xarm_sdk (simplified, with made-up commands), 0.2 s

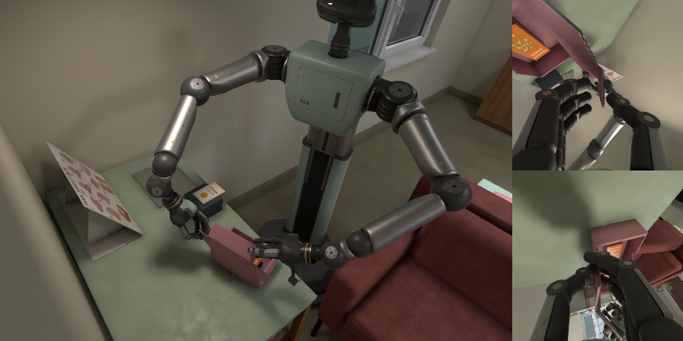R 633 -141 918, -19 52 -83, -98 -1 21, 0, tips 0 -7 143, 23 -10 140, 0 7 147, -23 4 146. L 620 72 995, 26 -91 -33, 77 -1 63, 22, tips 0 23 145, 23 -19 146, 0 -17 146, -23 -16 145. Base. Camera 1141 348 1824, -65 -38 -65, -55 83 7
right.set_servo_cartesian([633.1, -141.5, 918.0, 165.7, 30.6, -96.6])
right.set_gripper_position(0)
right.move_thumb(0.0, -7.1, 143.5)
right.move_index(23.0, -9.8, 139.7)
right.move_middle(0.0, 7.2, 147.3)
right.move_ring(-23.0, 4.1, 146.1)
left.set_servo_cartesian([620.1, 71.7, 994.5, 117.6, 44.4, 36.3])
left.set_gripper_position(149)
left.move_thumb(0.0, 22.5, 144.6)
left.move_index(23.0, -19.2, 146.2)
left.move_middle(0.0, -17.3, 146.1)
left.move_ring(-23.0, -15.6, 145.5)
base.move(0.0, 0.0, 0.0)

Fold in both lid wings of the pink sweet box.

right.set_servo_cartesian([633.4, -141.4, 917.7, 165.7, 30.6, -96.8])
right.move_thumb(0.0, 14.0, 131.4)
right.move_index(23.0, -10.3, 139.4)
right.move_middle(0.0, -15.8, 135.3)
right.move_ring(-23.0, -8.6, 139.2)
left.set_servo_cartesian([616.3, 100.3, 1008.3, 120.8, 47.3, 38.6])
left.set_gripper_position(294)
left.move_thumb(0.0, 33.5, 144.6)
left.move_index(23.0, -32.2, 146.2)
left.move_middle(0.0, -30.3, 146.1)
left.move_ring(-23.0, -30.5, 146.5)
